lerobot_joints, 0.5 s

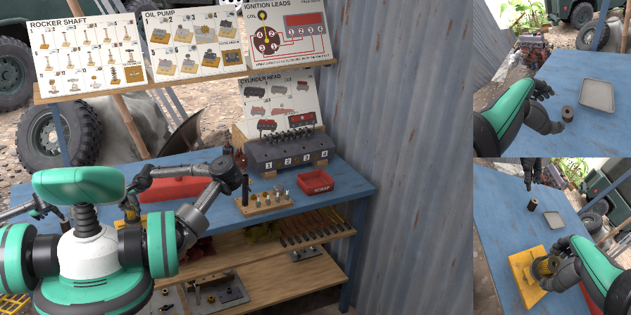R joints 128 46 -122 116 91 -38 21, 485 -62 108, 1 -1 -100, 66 75 -1, 63, tips 15 8 124, 21 86 126, 4 86 125, -13 86 121, -28 87 109. L joints 77 67 -72 131 38 -90 125, 504 227 109, 37 -27 -89, -59 -81 0, 63, tips 15 -8 125, 21 -86 126, 4 -85 125, -13 -86 122, -27 -87 110. Torso joints 229. Base. Camera -976 -265 1186, 85 -13 -51, -15 -99 0
{"right_j1.pos": 128.2, "right_j2.pos": 45.7, "right_j3.pos": -122.2, "right_j4.pos": 115.5, "right_j5.pos": 91.3, "right_j6.pos": -37.9, "right_j7.pos": 21.0, "right_grip.pos": 65, "right_thumb_x.pos": 15.1, "right_thumb_y.pos": 7.8, "right_thumb_z.pos": 124.3, "right_index_x.pos": 21.5, "right_index_y.pos": 85.7, "right_index_z.pos": 125.7, "right_middle_x.pos": 3.9, "right_middle_y.pos": 85.7, "right_middle_z.pos": 125.0, "right_ring_x.pos": -13.0, "right_ring_y.pos": 85.9, "right_ring_z.pos": 121.2, "right_little_x.pos": -27.9, "right_little_y.pos": 87.4, "right_little_z.pos": 109.2, "left_j1.pos": 77.4, "left_j2.pos": 67.3, "left_j3.pos": -72.2, "left_j4.pos": 131.5, "left_j5.pos": 38.4, "left_j6.pos": -89.7, "left_j7.pos": 124.5, "left_grip.pos": 65, "left_thumb_x.pos": 15.0, "left_thumb_y.pos": -7.7, "left_thumb_z.pos": 124.5, "left_index_x.pos": 21.0, "left_index_y.pos": -85.5, "left_index_z.pos": 125.9, "left_middle_x.pos": 4.1, "left_middle_y.pos": -85.4, "left_middle_z.pos": 125.4, "left_ring_x.pos": -12.5, "left_ring_y.pos": -86.3, "left_ring_z.pos": 122.0, "left_little_x.pos": -27.4, "left_little_y.pos": -87.2, "left_little_z.pos": 109.8, "t1.pos": 228.9, "forward.pos": 0.0, "left.pos": 0.0, "turn_left.pos": 0.0}

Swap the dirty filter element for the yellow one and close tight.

{"right_j1.pos": 101.9, "right_j2.pos": 43.0, "right_j3.pos": -93.4, "right_j4.pos": 93.3, "right_j5.pos": 122.4, "right_j6.pos": -66.2, "right_j7.pos": -56.1, "right_grip.pos": 66, "right_thumb_x.pos": 15.2, "right_thumb_y.pos": 7.7, "right_thumb_z.pos": 124.4, "right_index_x.pos": 21.5, "right_index_y.pos": 85.8, "right_index_z.pos": 125.7, "right_middle_x.pos": 3.9, "right_middle_y.pos": 86.1, "right_middle_z.pos": 125.4, "right_ring_x.pos": -12.9, "right_ring_y.pos": 86.6, "right_ring_z.pos": 122.0, "right_little_x.pos": -27.9, "right_little_y.pos": 87.4, "right_little_z.pos": 109.2, "left_j1.pos": 78.1, "left_j2.pos": 67.5, "left_j3.pos": -72.5, "left_j4.pos": 131.6, "left_j5.pos": 38.8, "left_j6.pos": -89.8, "left_j7.pos": 124.5, "left_grip.pos": 66, "left_thumb_x.pos": 15.4, "left_thumb_y.pos": -7.7, "left_thumb_z.pos": 124.5, "left_index_x.pos": 21.0, "left_index_y.pos": -85.3, "left_index_z.pos": 125.9, "left_middle_x.pos": 4.3, "left_middle_y.pos": -85.4, "left_middle_z.pos": 125.4, "left_ring_x.pos": -12.5, "left_ring_y.pos": -86.4, "left_ring_z.pos": 122.0, "left_little_x.pos": -28.3, "left_little_y.pos": -90.8, "left_little_z.pos": 108.4, "t1.pos": 227.1, "forward.pos": 0.1, "left.pos": 0.0, "turn_left.pos": 0.0}
